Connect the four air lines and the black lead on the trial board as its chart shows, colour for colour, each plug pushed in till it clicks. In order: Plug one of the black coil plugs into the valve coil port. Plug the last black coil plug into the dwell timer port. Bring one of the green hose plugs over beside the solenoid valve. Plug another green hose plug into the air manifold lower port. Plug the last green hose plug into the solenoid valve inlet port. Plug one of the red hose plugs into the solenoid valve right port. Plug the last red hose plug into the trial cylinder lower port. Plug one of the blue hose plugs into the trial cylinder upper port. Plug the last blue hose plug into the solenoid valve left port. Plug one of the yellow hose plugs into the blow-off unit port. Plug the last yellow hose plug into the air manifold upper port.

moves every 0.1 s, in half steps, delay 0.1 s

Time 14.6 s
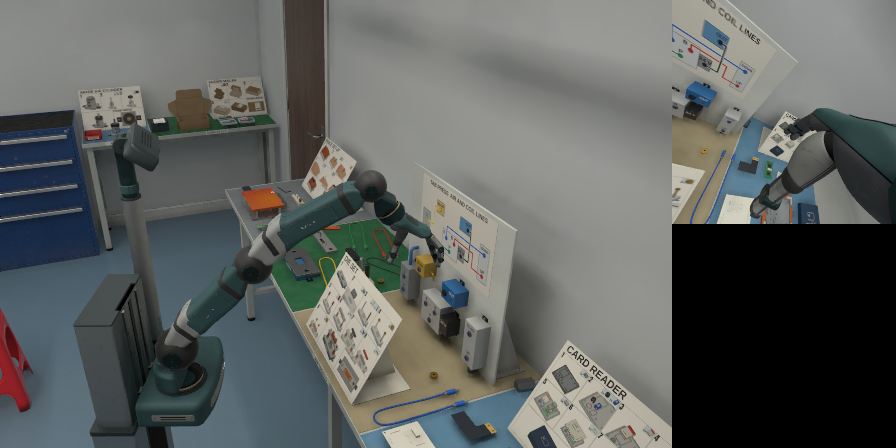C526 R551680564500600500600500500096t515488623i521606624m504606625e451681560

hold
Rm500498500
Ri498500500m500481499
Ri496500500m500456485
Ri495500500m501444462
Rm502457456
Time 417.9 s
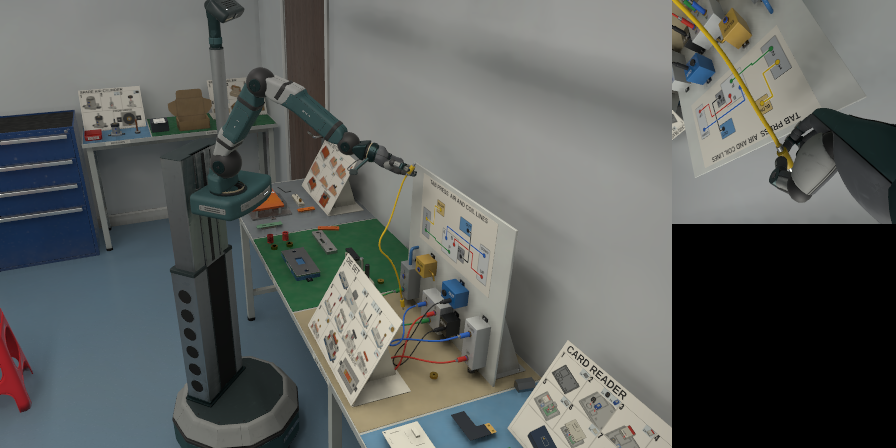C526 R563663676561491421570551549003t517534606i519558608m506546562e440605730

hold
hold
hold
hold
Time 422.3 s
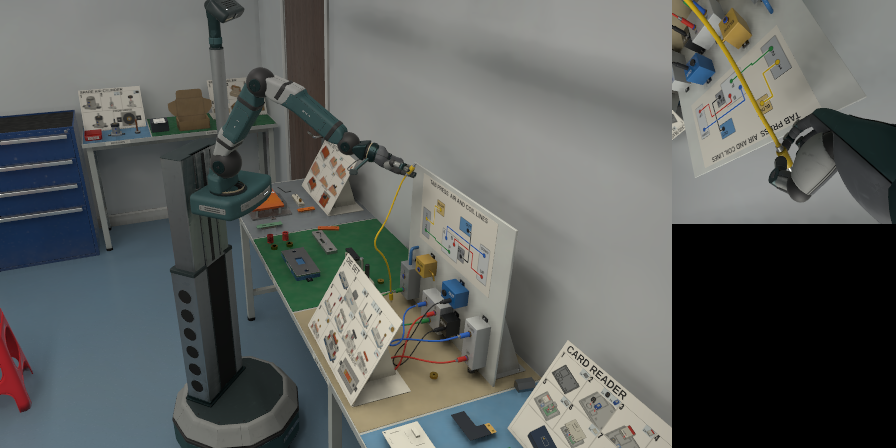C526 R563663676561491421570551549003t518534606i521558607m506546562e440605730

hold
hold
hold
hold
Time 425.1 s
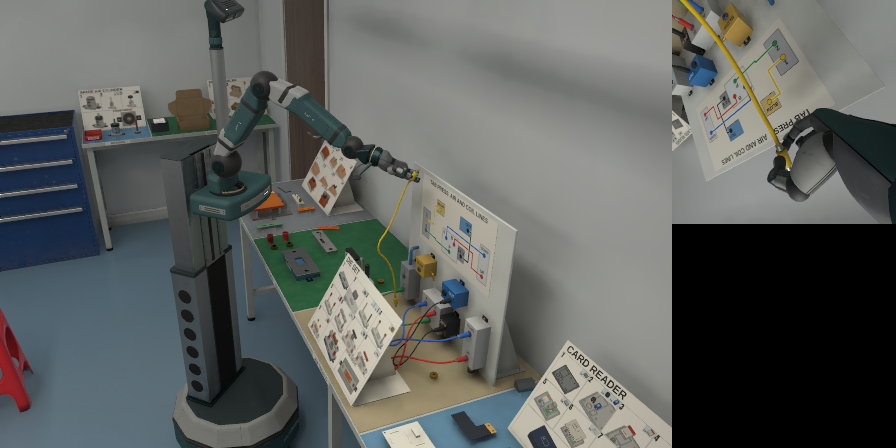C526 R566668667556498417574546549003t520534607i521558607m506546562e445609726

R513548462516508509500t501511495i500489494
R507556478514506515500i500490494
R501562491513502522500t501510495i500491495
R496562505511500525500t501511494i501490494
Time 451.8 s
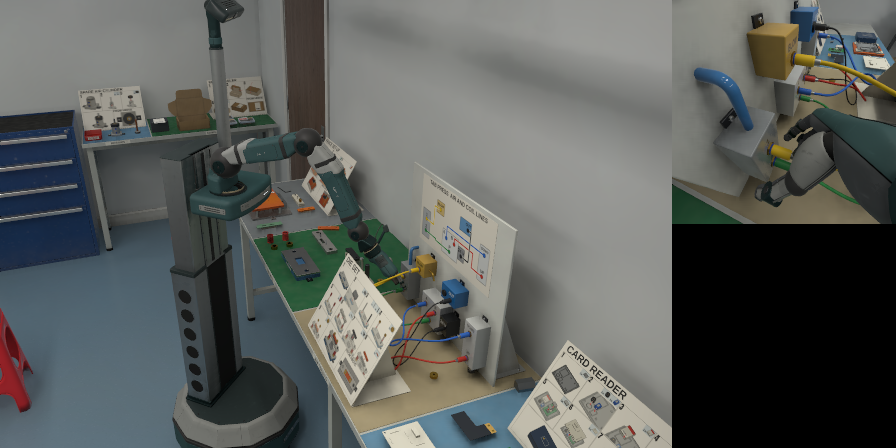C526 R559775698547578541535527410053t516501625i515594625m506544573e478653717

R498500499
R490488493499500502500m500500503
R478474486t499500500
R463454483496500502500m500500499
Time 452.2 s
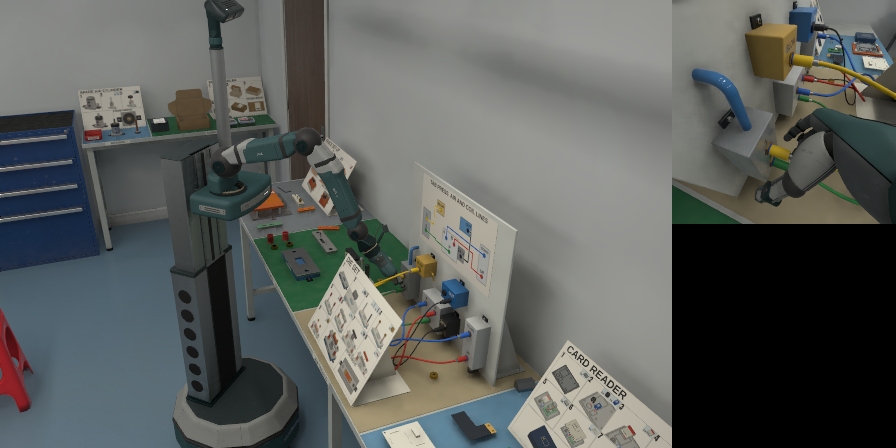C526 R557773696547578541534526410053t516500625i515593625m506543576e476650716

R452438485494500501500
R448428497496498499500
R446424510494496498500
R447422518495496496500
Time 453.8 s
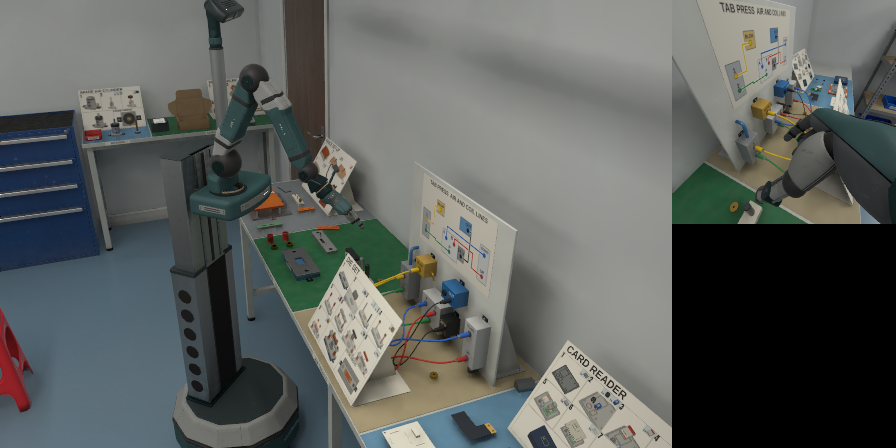C526 R518720708550579534544511411053t515500625i515593625m506543574e434602732

hold
hold
hold
hold
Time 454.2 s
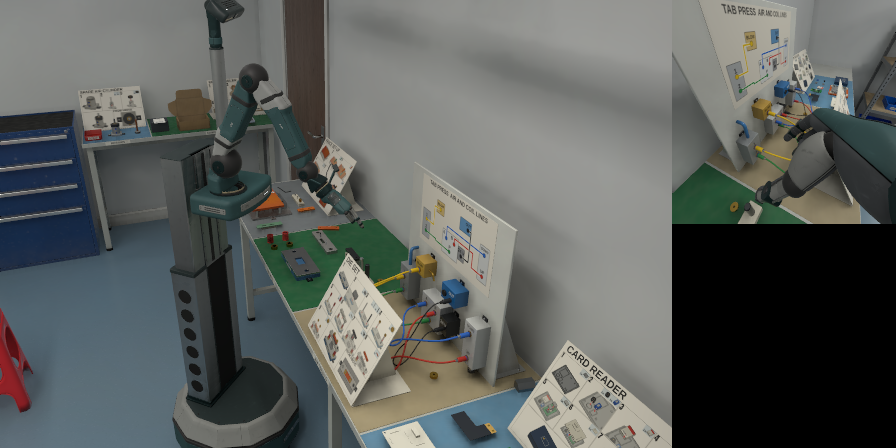C526 R518720708550579535544511411053t515500625i515593625m506543574e434602732

hold
hold
hold
hold
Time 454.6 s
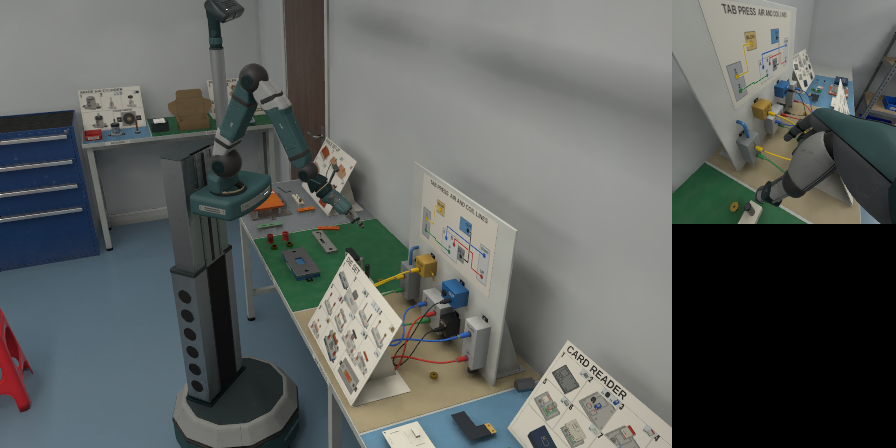C526 R518720708550579535544511411053t515500625i515593625m506543574e434602732

hold
hold
hold
hold
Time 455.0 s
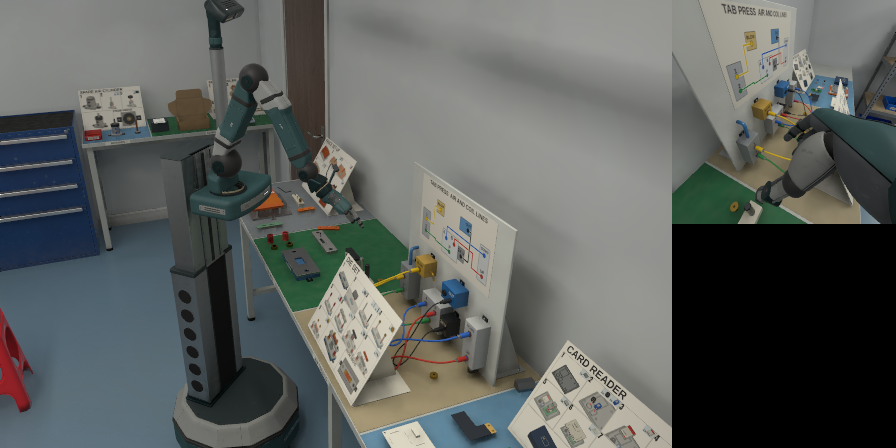C526 R518720708550579535544511411053t515500625i515593625m506543574e434602732

done
